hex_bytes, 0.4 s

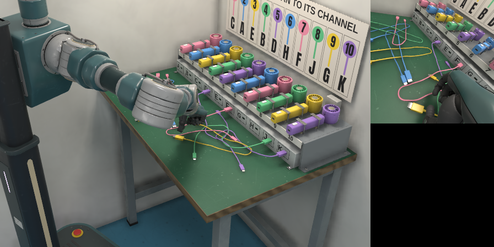R 1 846 1258, -19 98 9, 48 1 88, 11, tips 17 29 106, 18 65 107, 7 44 74, -10 40 66, -21 39 59. Base. Camera 892, 0 55 83, 100 0 0

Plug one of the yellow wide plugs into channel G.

8117978D18407FC6E3E21800800800800800800800800800800800800800800800800800800
